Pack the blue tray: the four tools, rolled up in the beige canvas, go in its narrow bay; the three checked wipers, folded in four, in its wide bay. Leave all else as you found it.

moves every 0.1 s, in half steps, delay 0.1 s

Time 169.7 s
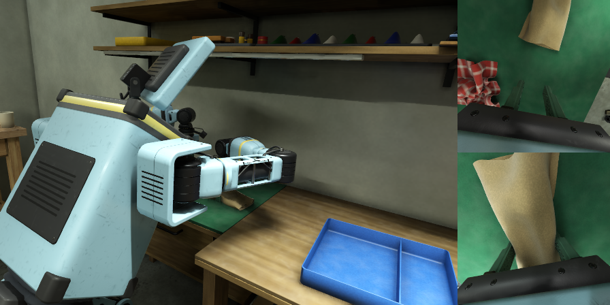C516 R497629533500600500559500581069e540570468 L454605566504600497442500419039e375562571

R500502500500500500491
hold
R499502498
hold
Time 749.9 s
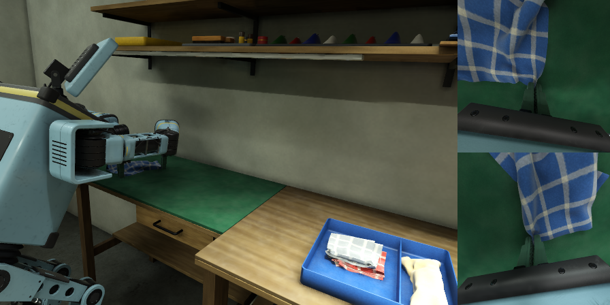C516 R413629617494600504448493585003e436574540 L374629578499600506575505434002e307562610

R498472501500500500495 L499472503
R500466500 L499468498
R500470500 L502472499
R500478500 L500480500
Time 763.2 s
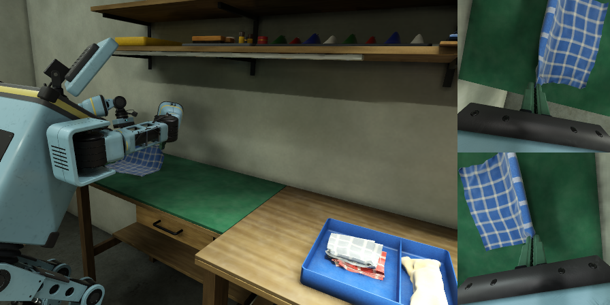C516 R408604620478597513549500587002e440561537 L355604650523597488452501413002e278566614

R473500451e537498474 L474502448
R473506451e535498470 L475504450497500499500
R473510453 L475508450
R474516454499498498500 L475514452498500501500
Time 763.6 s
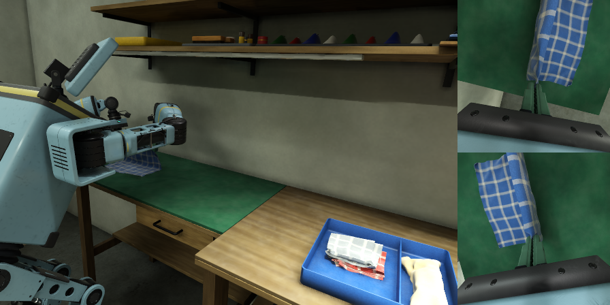C516 R402605609478597513549499587002e448561531 L349605638523597488452501412002e267568613

R475520456 L474520454502498504500
R476526458497498499500 L475526456e464504491
R480530463497498497500 L478530459501500502500e466504491
R481534465 L479534461499500503500
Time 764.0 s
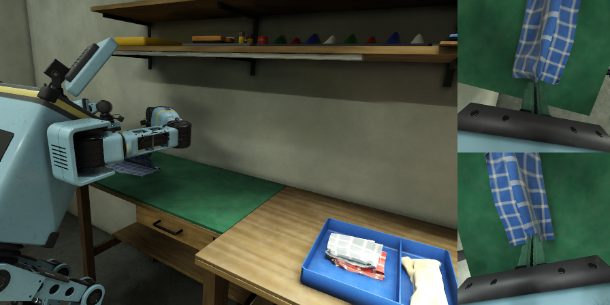C516 R397610599479597512547499588002e451564528 L344610628522597489453501412002e259569611

R481536465497498499500 L477538462500498504500
R482540467497498497500e508512492 L479540465502498504500
R482544468e506510493 L482540468
R485542474 L485542476501500502500
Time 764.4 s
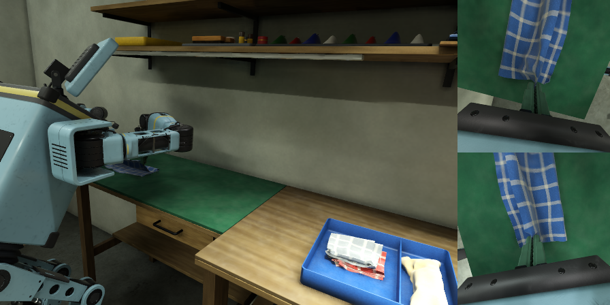C516 R393618592481598510546500589002e453567527 L339618620519598490454500411002e253573608

R490538482 L490538481
R495532487 L494534485
R496524491 L497524493
R496512495 L498512496
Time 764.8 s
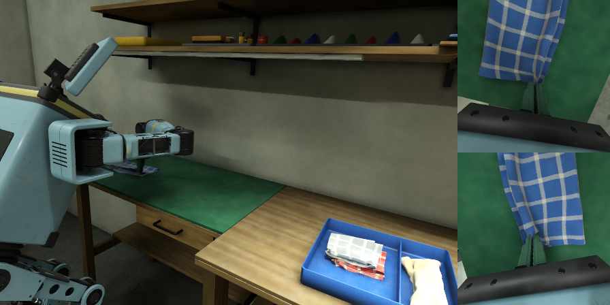C516 R391626588481598510546500589002e454570525 L337626616519598490454500411002e251575607

hold
R500500500
hold
R500500500499500498515 L499500498500500500515
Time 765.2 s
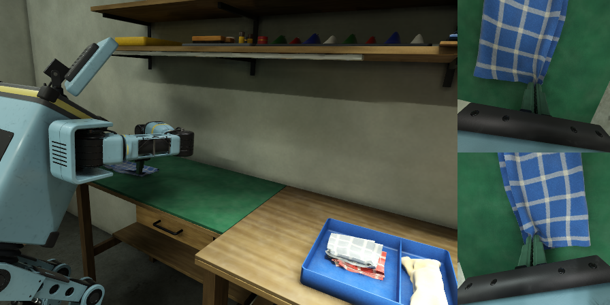C516 R391627588481598510546500589002e454571525 L337627616519598491454500411002e251575607

R500500494499502498508 L497500493500502500507
R498500486500502500507 L496500486498502501513
R495498483 L493498483
R493496483500500500506 L491496484500500500507
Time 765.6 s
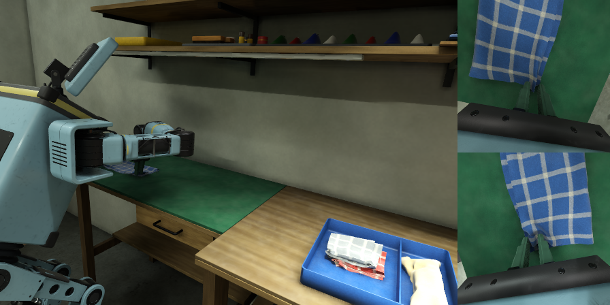C516 R390627585482598510547500588018e454571525 L336627614518598490453499412017e250575607

R494494485 L490494487
R494490485 L492490486
R493478490499502498500 L496478491501500502500
R497466497498504496503 L502464499502502504504
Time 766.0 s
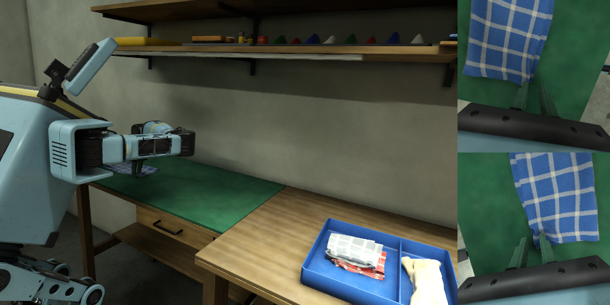C516 R389624582483598510548500588024e455569524 L335624611518598490453500412023e248574606

R499460498498508494500 L512456503502510506500
R502464499496516495500 L526458504502518506500
R502476499497524497500e492472508 L540472503503526503500
R500490500497530497503e495480504 L549488503503530503500e559488521
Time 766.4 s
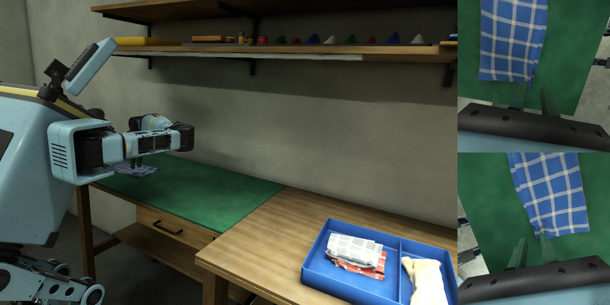C516 R389617582487599509558500582027e454564525 L340616611514599490442500419027e256572610

R500496500497532497500 L554494503503532503500
R503498501497534497500 L555494503503534503503
R503498501497534497500 L555496503503534503500
R503498501497534499500 L555496503503534501500
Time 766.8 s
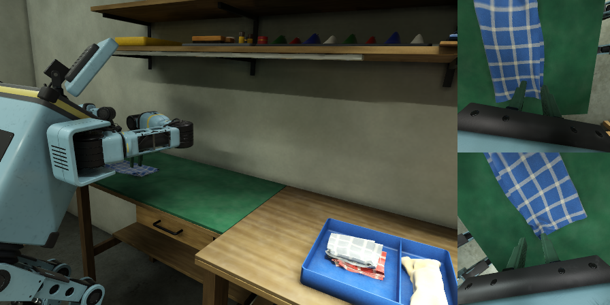C516 R389616582492599509577500564030e453562527 L352615612508599490423500436030e271570613

R503500501497534499500 L555496503504534500500
R502502499497532497504 L553496502505534502500
R502502499497532497500 L553498502503534503500
R503502501498534496500 L553502502503534501500
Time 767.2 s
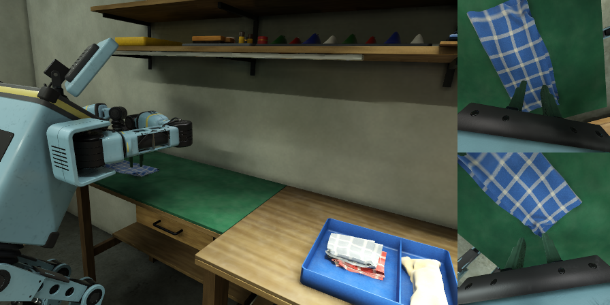C516 R390616582496600509591500542034e452561528 L364614612504599490409500459030e286569614

R503504503497534499500e495492504 L554504499503534501500
R503504501498532501500 L553504497503534503503
R503504501498532501500 L553506497503532503500e561492490
R503506501499534503503 L552506495503532501500e560492488
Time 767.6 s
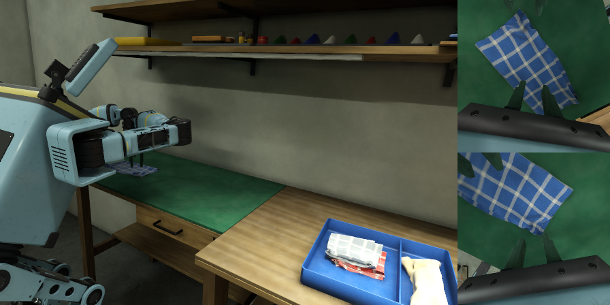C516 R390617582498600508598500518034e451560529 L376615612500600492401498484033e300569612

R503506503497534503500 L552508495504534500500e559494486
R503506503497534503500 L552512493504534500500
R503508503499534503500 L553510493503534501500
R503508503499534503500 L552512493503534501500
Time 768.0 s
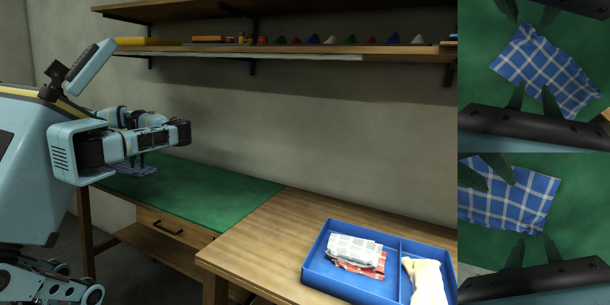C516 R391619583498600507600503491037e451562529 L388617611497600494401497510033e313568608

R503508503499534503500 L552512493503532501500
R502506504498534501503 L550512494503532501500
R502506504498530501500 L545510494503530501500
R501506502499524503500 L539510494503524501500
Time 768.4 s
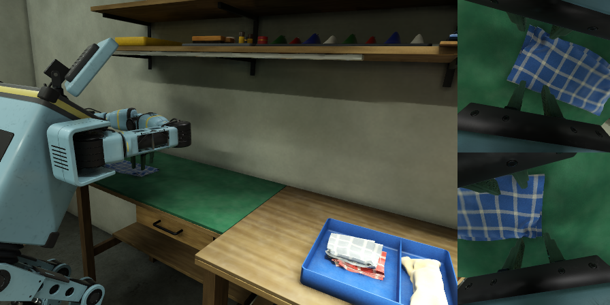C516 R391620584498600506594504466040e450563529 L398619609494600497406496534033e325569602

R503506501499522503500e500500500 L535508496503520501500
R503504501499518503500 L529506496502518499500
R501502502500514500500 L521504498502514499500
R501502502500510500500 L514504498502510499500
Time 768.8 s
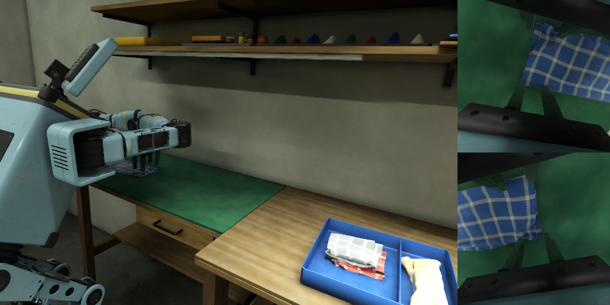C516 R392621584498600505588504453040e450563529 L405621608493600499412495546033e332569598

L510502498
L503502501500502500500
L500500500
hold
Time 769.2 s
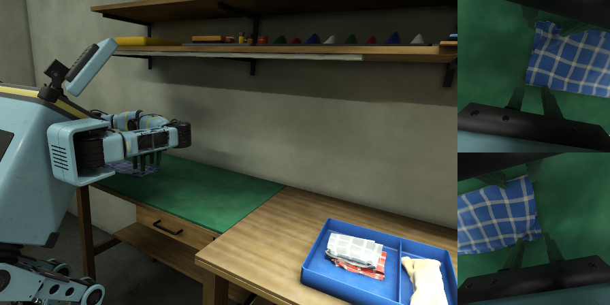C516 R392621584498600505587505452040e450563529 L406621608494600499413495549033e333569597

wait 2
R503510501 L506508498
R506518504501502502500 L509518496500498500500
R508522503 L509524496
R507524501 L506524498
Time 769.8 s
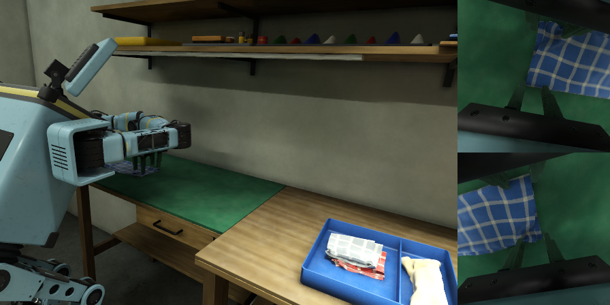C516 R393624585497600505587505451040e451565529 L407624607494600499413495548033e335570595

R503522501 L502522499
R500518500 L500518500
hold
R500502500
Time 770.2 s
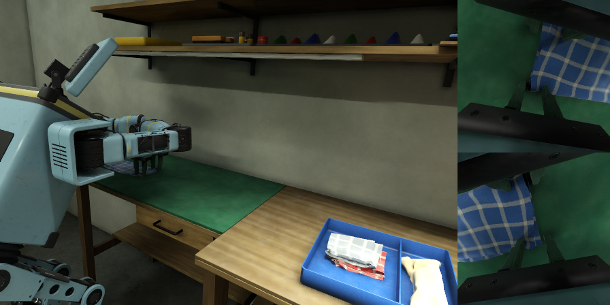C516 R393628585497600505587506451040e451567529 L408627607494600499412495548033e335572595

L500506500
L500504500500500500500
L500500500
R500500500
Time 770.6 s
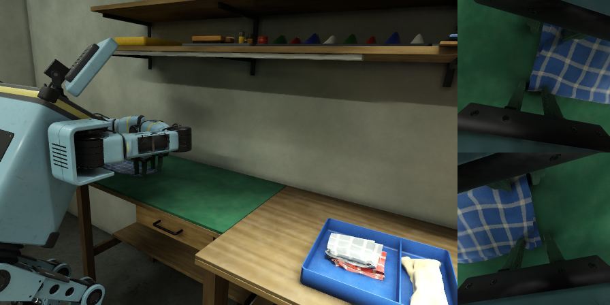C516 R393628585497600506587506451040e451567529 L408628607493600500412494548033e335572595

R500504500 L500502500
R500506500 L500506500
R500508500 L500508500
R500508500 L500508500
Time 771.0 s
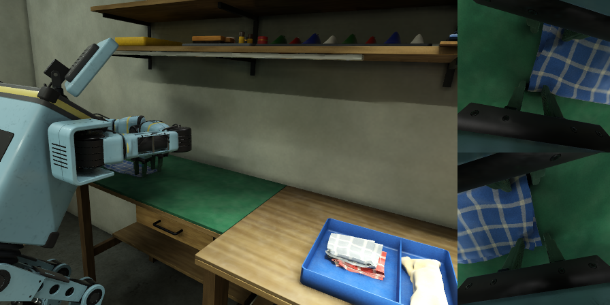C516 R393629585497600506587506451039e451568529 L408629607493600500412494548032e335573595

R500508500 L500508500
hold
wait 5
R500508500500500500500
R500508500501500502500
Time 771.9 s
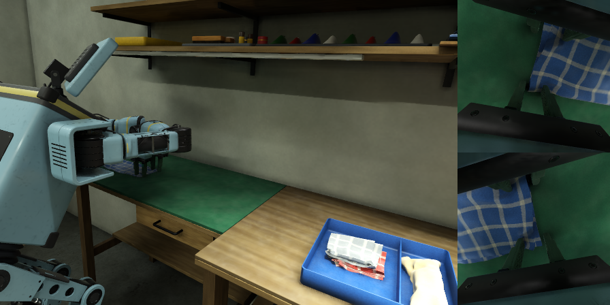C516 R393629585496600506587506451040e451568528 L408629607494600500412495548032e335573595

R498508501502500504496 L498508501501500502497
R497508503 L496508502
R493510505502500504495 L494508502501500502494
R492508506 L493508503499500503500
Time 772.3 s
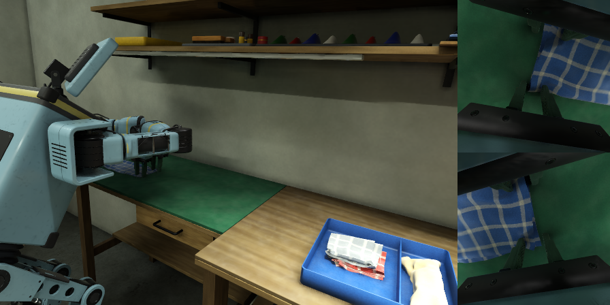C516 R393629585495600507587507451033e452568528 L408629607494600500413495548026e335573595

R492508506502498504495 L492508506500500504496
R490508507 L490508507
hold
R493506505
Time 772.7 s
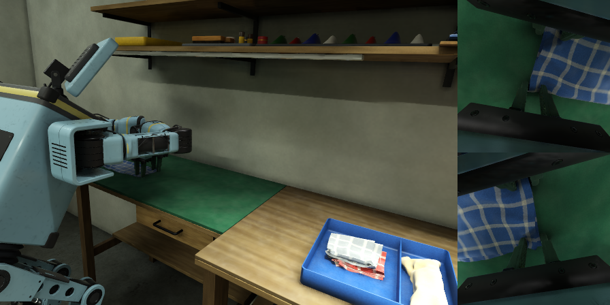C516 R393629585494600507587508452029e451569528 L407629607494600500413495548024e335573595

hold
R494506502502502504497
R494506502502502504509
R496508502501500502500
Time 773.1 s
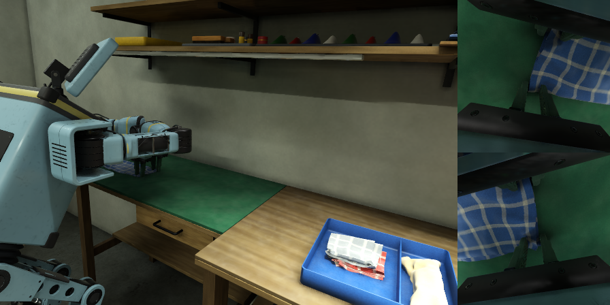C516 R392629585493600507587509451026e451569528 L407629607494600500413495549024e334573596

hold
hold
hold
R496508502501500502496 L492508506502498504496
L490508507
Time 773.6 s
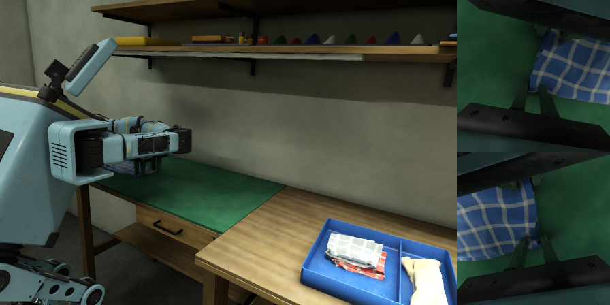C516 R392629585494600507587509451026e451569528 L407629607494600500413494548020e334573596

R493508503501500502493 L491508508500500506496
R493508503502500504500 L489508509
R493506503502500504496 L491508508502498506495
R491508504502500504500 L488508507502498506500
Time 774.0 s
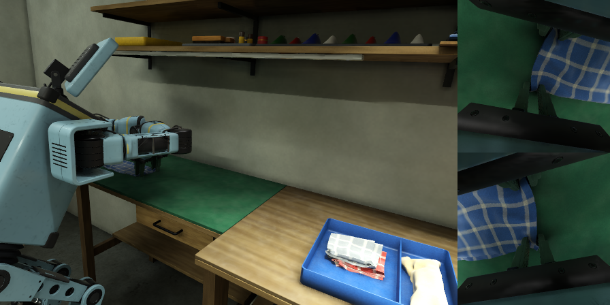C516 R391629586492599508587511451016e451569528 L407629608492600501413493548013e335573595

L490508507502500506500
hold
hold
R493508505501500502495 L492508506502498504497
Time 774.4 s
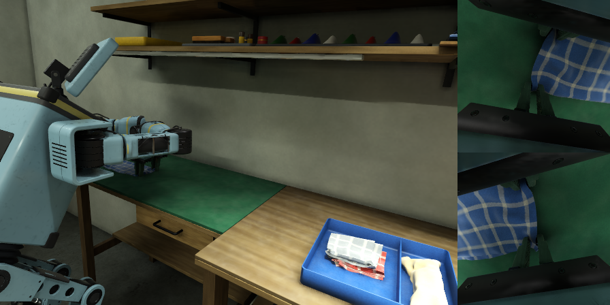C516 R391629586492599508587511451016e451569528 L406629608491600501413492549013e335573595

R492506506502500504500 L492508508502498504506
R495506504502500504497 L492508508502500504504
R496506502502500504500
R496506502501500502495 L493508505502498504490
